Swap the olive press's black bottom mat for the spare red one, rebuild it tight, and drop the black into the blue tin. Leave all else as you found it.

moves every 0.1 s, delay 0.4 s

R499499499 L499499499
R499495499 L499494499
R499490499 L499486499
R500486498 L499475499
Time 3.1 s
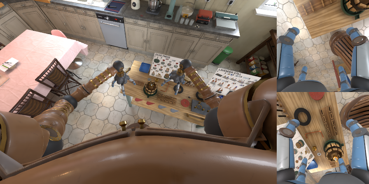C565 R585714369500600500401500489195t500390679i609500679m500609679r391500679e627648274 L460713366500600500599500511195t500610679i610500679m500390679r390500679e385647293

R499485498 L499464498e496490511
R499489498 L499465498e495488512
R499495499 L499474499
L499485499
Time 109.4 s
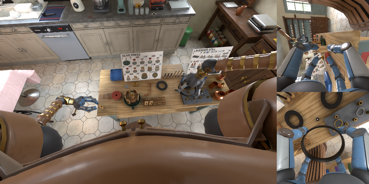C565 R602684342500600500537500407140t500421680i579500679m500581679r420500679e660543290 L398715313596526491475567430045t500531679i533500679m500467679r467500679e351637238

L505492498503500518500e485473489
L505491499503500518500t500499501i500500501m500501501r500500501e485473493
L505491499502500518500t500500501i500500501m501500500r501500500e486473498
L506492499502500518500t500499500i499500500m500501500r502500500e486472502
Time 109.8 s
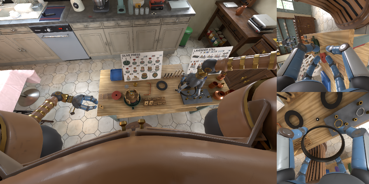C565 R602684342500600500537500407140t500421680i579500679m500581679r420500679e660543290 L399712313585552491457559432036t500528678i528500678m500472678r473500678e343626228

L506493498502500518500t500501500i499500500m500499500r499500500e487472506
L507494498502500518500m500499501e488474511
L507494498502500518500t500501501i501500501r498500501
L507494498502500518500
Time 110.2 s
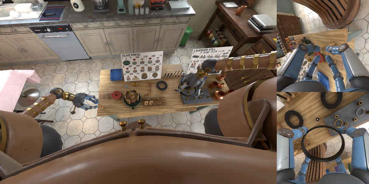C565 R602684342500600500537500407140t500421680i579500679m500581679r420500679e660543290 L401709313567574493442547434033t500526679i527500679m500474678r474500678e337614225

L507494498502500518500
L508495498502500518500
L508495498502500518500
L509497498502500518500
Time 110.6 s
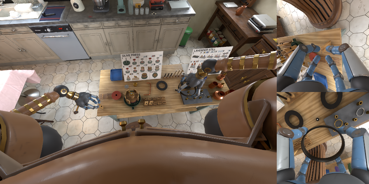C565 R602684342500600500537500407140t500421680i579500679m500581679r420500679e659543290 L403708312544590495431531435034t500527679i527500679m500473679r473500679e331603229

L508499498502500517500
L506501499501500514500
L503503499501500509500
L501502499501500505500
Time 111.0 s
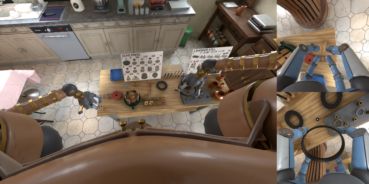C565 R602684342500600500537500407140t500421680i579500679m500581679r420500679e659543290 L406706312518598498425513436034t500527679i527500679m500473679r473500679e329598239

hold
hold
hold
hold
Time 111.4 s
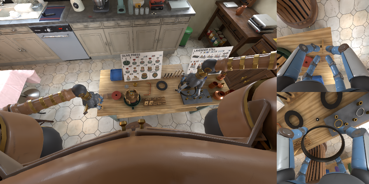C565 R602684342500600500537500407140t500421680i579500679m500581679r420500679e659543290 L407707312501600501423501436034t500527679i527500679m500473679r473500679e331601249

Rt499518499i466503495m499463496r537505495
L500503499
L500507499
L500513499
L501519499499500500500
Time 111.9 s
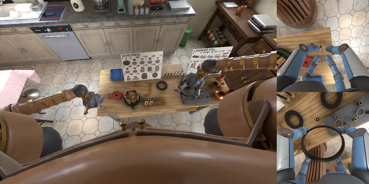C565 R602684342500600500537500407140t500421680i579500679m500581679r420500679e659543290 L407707312500600501423500436034t500527679i527500679m500473679r473500679e331601250

L500519499
L500514499
L499509499
hold
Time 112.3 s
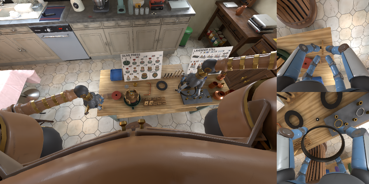C565 R602684342500600500537500407140t500421680i579500679m500580679r420500679e659543290 L408710312500600501423500436034t500527679i527500679m500473679r473500679e332603250

hold
Lt500496500i497500500m500503500r503500500
Lt500494500i495500500m500505500r505500500
Lt500494500i494500500m500505500r506500500
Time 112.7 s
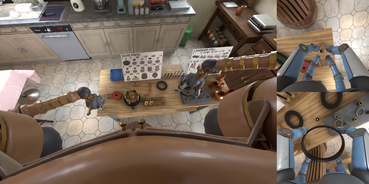C565 R602684342500600500537500407140t500421680i579500679m500580679r420500679e659543290 L408717312500600499423499436034t500527679i527500679m500473679r473500679e333607251

Lt500494500i494500500m500506500r506500500
Lt500494500i494500500m500506500r506500500
Lt500494500i494500500m500506500r506500500
Lt500494499i494500499m500506499r506500499
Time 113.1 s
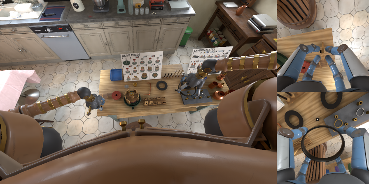C565 R602684342500600500537500407140t500421680i579500679m500580679r420500679e659543290 L408717312500600500423499436029t500524679i525500679m500475679r475500679e333607251

Lt500498499i497500499m500502499r502500499
Lt500488493i483501490m499517490r516499490
Lt500478485i468502477m499531478r530499478
Lt500471479i459503467m499539468r539498469
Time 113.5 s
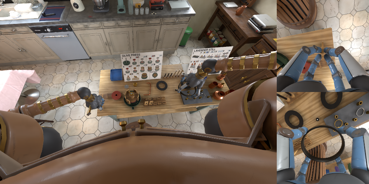C565 R602684342500600500537500407140t500421680i579500679m500580679r420500679e659543290 L408717312500600500423499436016t500517680i519500680m500481680r482500680e333607251

Li463505470m497537471r534496473
Lt500474481i464507472m497536472r533495475
Lr532494475
Li464508472
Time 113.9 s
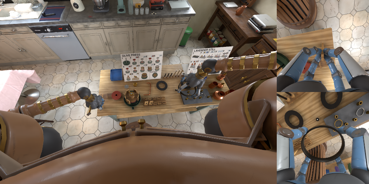C565 R602684342500600500537500407140t500421680i579500679m500580679r420500679e659543290 L408717312500600500423499436007t500513678i514496678m502486677r488503676e333607251

L500499499
L500495499i464509472m496536473r532493476
L500490499
L502480500500498500500
L506470501499494500500i464511471m496536472r532491475
